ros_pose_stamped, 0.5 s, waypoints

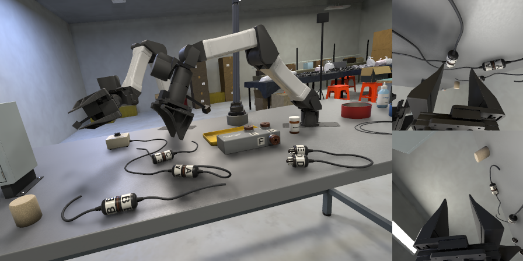R 556 -351 167, 93 36 -5, -15 26 -95, 50. L 423 -105 76, 43 -27 -86, 60 80 5, 58. Camera 977 197 250, -89 -38 -26, -36 92 -12
right_pose: {position: {x: 0.5560, y: -0.3510, z: 0.1672}, orientation: {x: -0.531, y: 0.494, z: -0.299, w: 0.621}}
right_gripper: {position: 0.0498}
left_pose: {position: {x: 0.4227, y: -0.1052, z: 0.0764}, orientation: {x: 0.312, y: 0.914, z: -0.058, w: 0.254}}
left_gripper: {position: 0.0576}

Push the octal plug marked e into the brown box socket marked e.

right_pose: {position: {x: 0.5560, y: -0.3508, z: 0.1671}, orientation: {x: -0.531, y: 0.493, z: -0.298, w: 0.621}}
left_pose: {position: {x: 0.4119, y: -0.0201, z: 0.1033}, orientation: {x: 0.064, y: 0.979, z: -0.104, w: 0.164}}
